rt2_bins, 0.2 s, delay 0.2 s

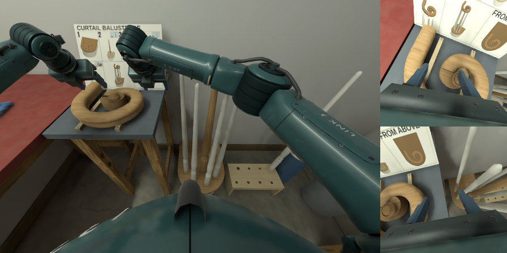R 585 133 773, 56 0 -83, 0 -100 0, 72. L 585 377 779, 55 8 -83, 15 -99 1, 72. Base. Head 0 46. Camera 110 -1 1037, 70 0 -72, 0 -100 0

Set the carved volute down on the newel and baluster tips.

0 128 128 128 128 128 128 89 128 128 128 128 128 128 88 128 151 128 128 128
